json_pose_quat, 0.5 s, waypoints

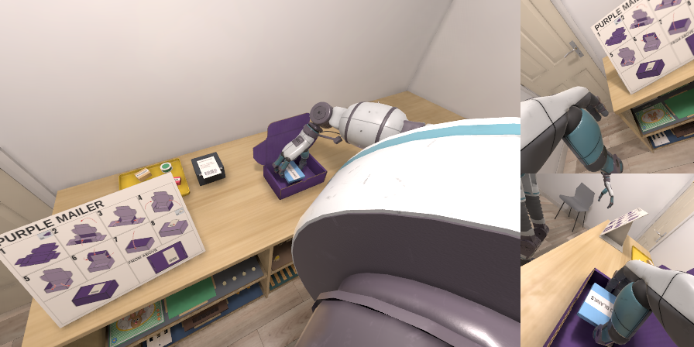R 397 -620 82, 5 -2 -100, 42 91 1, 72, tips 22 11 153, 30 103 154, 6 103 155. L 465 362 101, 0 0 -100, -97 25 0, 90, tips 21 -3 153, 30 -113 155, 5 -113 154. Base. Head -50 47. Camera 99 -62 715, 44 -53 -73, -77 -64 0
{"right": {"position": [0.397, -0.620, 0.082], "rotation": [0.028, 0.216, 0.976, -0.002], "gripper": 0.072, "thumb": [0.022, 0.011, 0.153], "index": [0.030, 0.103, 0.154], "middle": [0.006, 0.103, 0.155]}, "left": {"position": [0.465, 0.362, 0.101], "rotation": [0.003, -0.611, 0.792, 0.000], "gripper": 0.090, "thumb": [0.021, -0.003, 0.153], "index": [0.030, -0.113, 0.155], "middle": [0.005, -0.113, 0.154]}, "base": [0.000, 0.000, 0.000], "head": [-0.873, 0.814]}

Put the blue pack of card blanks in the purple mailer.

{"right": {"position": [0.402, -0.622, 0.025], "rotation": [0.027, 0.217, 0.976, -0.007], "gripper": 0.057, "thumb": [0.022, 0.024, 0.152], "index": [0.030, 0.095, 0.154], "middle": [0.006, 0.096, 0.154]}, "left": {"position": [0.465, 0.362, 0.100], "rotation": [0.002, -0.611, 0.791, 0.001]}}
